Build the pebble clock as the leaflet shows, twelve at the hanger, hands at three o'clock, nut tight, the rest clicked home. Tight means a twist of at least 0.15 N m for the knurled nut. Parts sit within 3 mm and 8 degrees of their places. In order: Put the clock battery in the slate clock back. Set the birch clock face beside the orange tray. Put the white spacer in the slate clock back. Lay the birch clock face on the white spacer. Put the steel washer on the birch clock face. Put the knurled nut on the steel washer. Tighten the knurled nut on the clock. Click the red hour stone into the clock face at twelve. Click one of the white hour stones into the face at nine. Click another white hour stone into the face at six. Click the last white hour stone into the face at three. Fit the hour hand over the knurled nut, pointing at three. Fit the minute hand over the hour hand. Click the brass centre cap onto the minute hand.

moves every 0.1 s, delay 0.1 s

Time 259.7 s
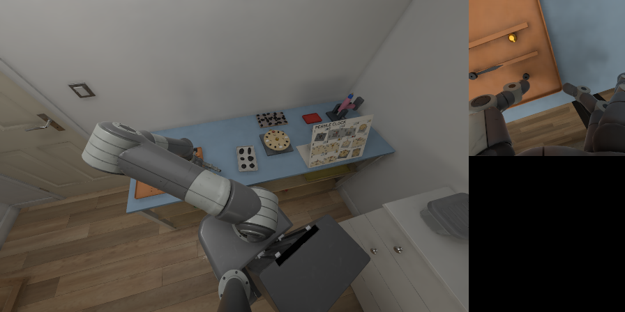C557 R448718364512599499599488488061t500456670i530625657m500540669r470624657e436570307 E466557

R491499501501500503500t500508493m500490496
R491499501501500504500m500491498
R491499501500500504500t500503499m500494499
R491499502500500504500t500503501m500495500
R491500502501500504500t500505502m500496500
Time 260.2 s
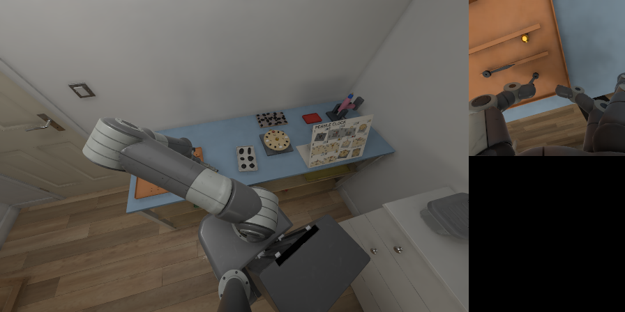C557 R442717365506600499599494488033t500469656i530625657m500525660r470624657e437568308 E466557

R492501501501500504500t500506501
R493502501500500503500
R494503501500500502500t500504500
R495504500t500500499i500499501m500497499
R498504500t500504498i500495505m500490496r500495504
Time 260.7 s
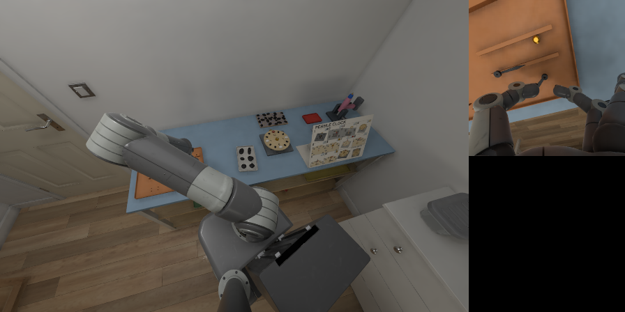C557 R438718365500600500599500488023t500475658i530625657m500521660r470624657e439567311 E466557

R499504500t500501499i500500501m500498499r500500501
R500504501t500501501i500501499m500503502r500501499
hold
Ri500502498
hold
